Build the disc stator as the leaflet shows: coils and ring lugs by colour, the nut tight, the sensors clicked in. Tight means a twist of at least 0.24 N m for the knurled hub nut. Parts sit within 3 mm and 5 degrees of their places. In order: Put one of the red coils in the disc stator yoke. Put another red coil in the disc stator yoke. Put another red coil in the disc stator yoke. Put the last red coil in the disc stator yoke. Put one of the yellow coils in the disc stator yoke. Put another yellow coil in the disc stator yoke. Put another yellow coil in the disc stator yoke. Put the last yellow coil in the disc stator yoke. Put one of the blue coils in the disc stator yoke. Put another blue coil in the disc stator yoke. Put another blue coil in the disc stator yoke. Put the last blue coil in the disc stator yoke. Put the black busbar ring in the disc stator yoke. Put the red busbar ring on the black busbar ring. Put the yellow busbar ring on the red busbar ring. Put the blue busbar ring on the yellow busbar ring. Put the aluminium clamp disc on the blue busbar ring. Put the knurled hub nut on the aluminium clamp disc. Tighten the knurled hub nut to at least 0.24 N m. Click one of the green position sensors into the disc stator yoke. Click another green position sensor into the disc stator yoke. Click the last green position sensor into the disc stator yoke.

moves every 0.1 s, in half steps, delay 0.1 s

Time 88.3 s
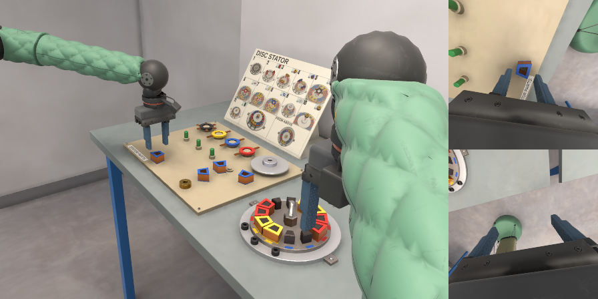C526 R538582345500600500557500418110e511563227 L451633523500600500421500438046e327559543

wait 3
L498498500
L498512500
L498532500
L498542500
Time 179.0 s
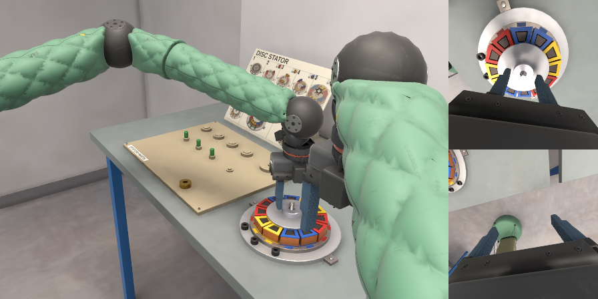C526 R538582345500600500557500418110e512563227 L541627441500600500600500508052e431549501

L460470525500496500500e479490519
L431492548500492500500e453494543
L405496566498490500500e428498563
L389496577498488500500e411500572
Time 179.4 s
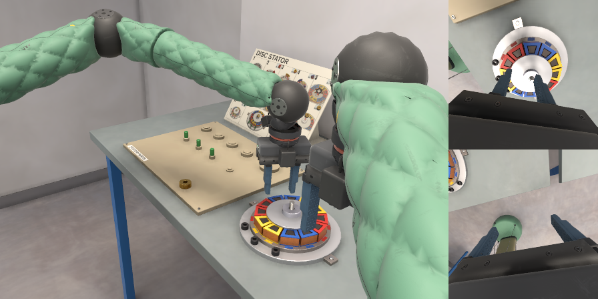C526 R538583345500600500557500418110e512563227 L528623449500600500599500513047e418545511

L385498579500488500500e403498570
L383498578500488500500
L383498578500488502500
L385500577500488502500e394508555
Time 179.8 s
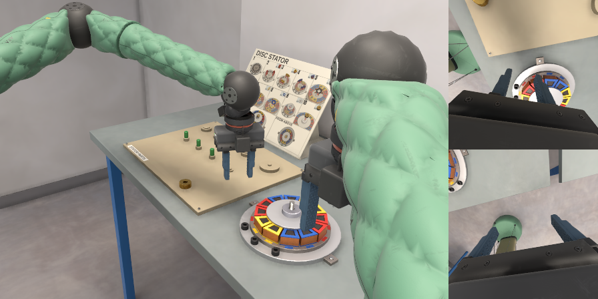C526 R537582345500600500557500418110e511563227 L504623466501600500598499522047e395544526

L385504579500488502500e388506551
L389522575500488502500e397518543
L395546569500488502500e403532540
L422552551500492500500
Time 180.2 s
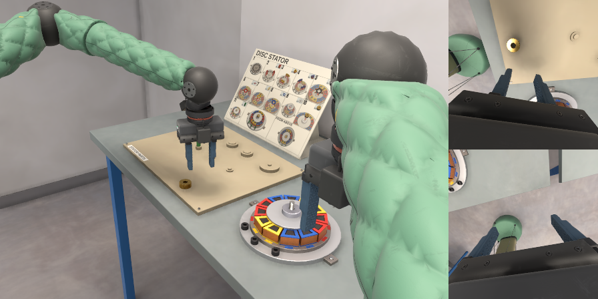C526 R537582345500600500557500418110e511564227 L481628481500600500595500530047e370547536

L456538529500496500500
L481522511
L494508502
hold
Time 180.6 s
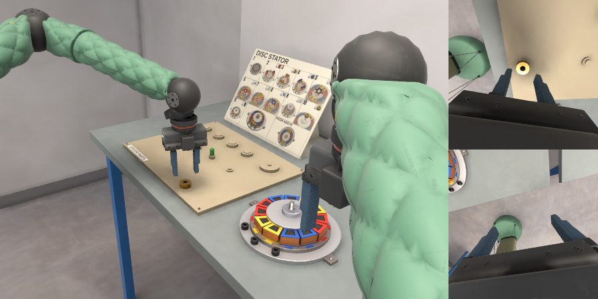C526 R538583345500600500557500418110e511564226 L476635485500600500595500532047e364550538

hold
hold
hold
L498500502
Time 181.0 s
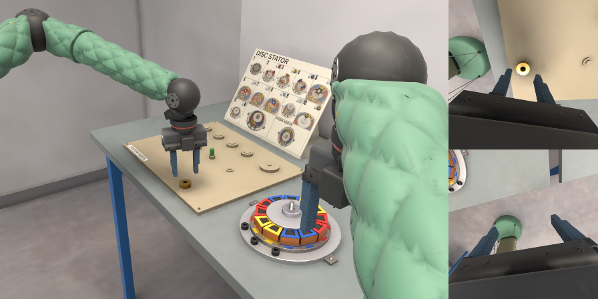C526 R538582345500600500557500418110e511564227 L476634485500600500595500532047e364550538

L498516502
L496534500
L496540500
L498532500e520514497
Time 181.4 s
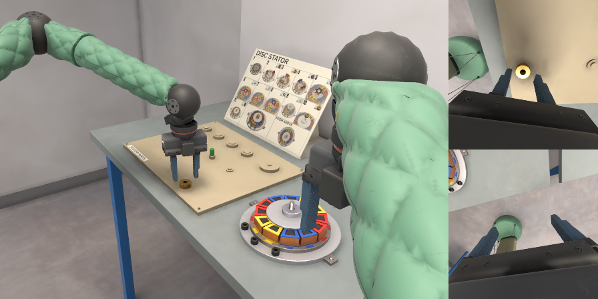C526 R538582345500600500557500418110e511564227 L476640485500600500595500532047e365553539

L498520500
L498510500500500500460
L496504500500500500460
L498500502500500500460
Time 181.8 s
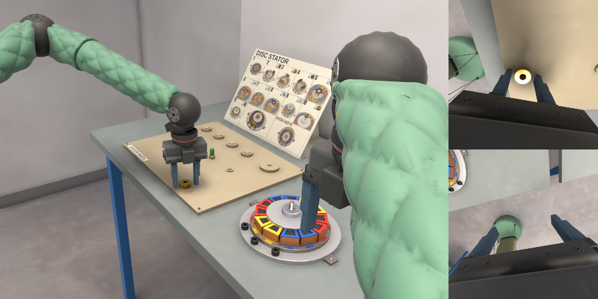C526 R538582345500600500557500418110e511564227 L476644485500600500595500532041e366554539

L498498502500500500460
hold
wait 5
L496482500
L496460500
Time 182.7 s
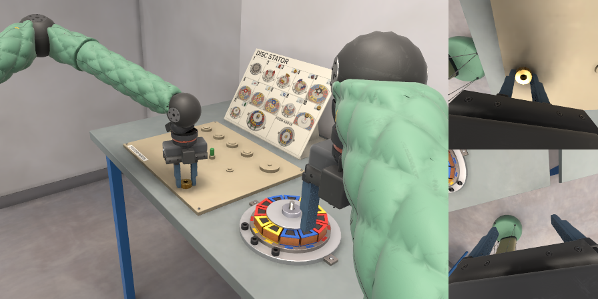C526 R538582345500600500557500418110e511564227 L476644485500600500595500532031e366553539

L498424500
L504402494e507464490
L530412478500498500500e537460482
L559440458500494500500e576470473
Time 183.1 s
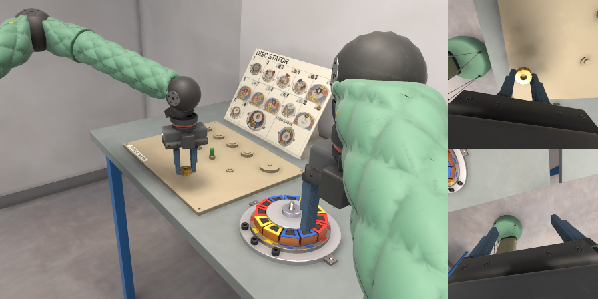C526 R537582345500600500557500418110e511564226 L477628484500600500595500532031e366546537

L588470440500492500500e611482461
L605490429500492500500e629494452
L611498423500492500500e636500445
L609496423500492498500e632506439
